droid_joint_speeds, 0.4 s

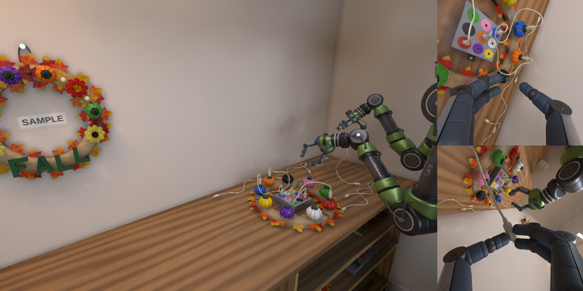R joints 8 24 117 37 -105 -102, 575 -92 322, 6 93 -36, -72 29 63, 5, tips 0 -9 127, 12 12 131, -12 13 129. L joints -24 -1 129 -54 -64 -141, 560 176 213, 59 29 -76, 70 28 65, 30, tips 0 24 146, 12 -23 147, -12 -23 147. Torso joints 612. Base. Camera -94 1071 630, 81 -49 -31, -53 -85 -3

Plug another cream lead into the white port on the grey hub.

[-0.17, 0.11, -0.63, -0.05, -0.09, 0.15, 1.00, 0.000, 0.003, -0.001, 0.000, -0.002, 0.000, 0.000, -0.004, -0.001, -0.36, -0.15, -0.28, -0.78, 0.42, 0.34, 0.76, 0.000, 0.000, 0.000, 0.000, 0.000, 0.000, 0.000, 0.000, 0.000, 0.000, 0.000, 0.000, 0.000]
